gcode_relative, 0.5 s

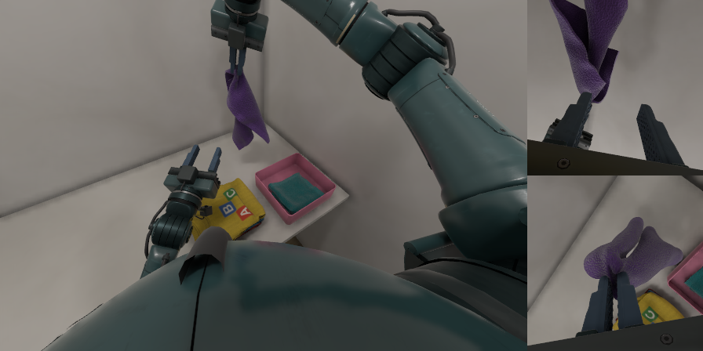R 615 -74 1164, 35 13 -93, -30 -92 -25, 7. L 476 42 1021, 91 -39 14, 40 92 1, 51. Base. Head -14 50. Camera 104 -19 1335, 62 -16 -77, -24 -97 0

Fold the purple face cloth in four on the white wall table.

T1 G91 G1 X0.0 Y0.0 Z0.0 A0.0 B0.0 C0.0 S4.7
